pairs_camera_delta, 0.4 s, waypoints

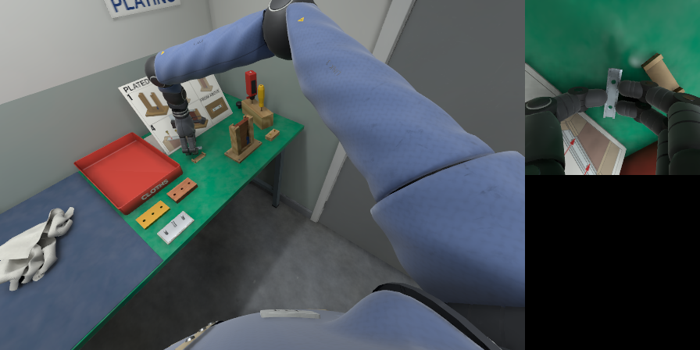R -315 -119 914, -1 64 76, 15 76 -64, 12, tips 0 -18 158, 15 17 160, -15 15 160. Base. Camera 619, 0 -65 -76

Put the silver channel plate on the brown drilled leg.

position x=+0 y=-13 z=-15 grip=-12 thumb thumb_x=+0 thumb_y=+3 thumb_z=-1 index index_x=+0 index_y=-2 index_z=+0 middle middle_x=+0 middle_y=-2 middle_z=-1 | base forward=+0 left=+0 turn_left=+0.0
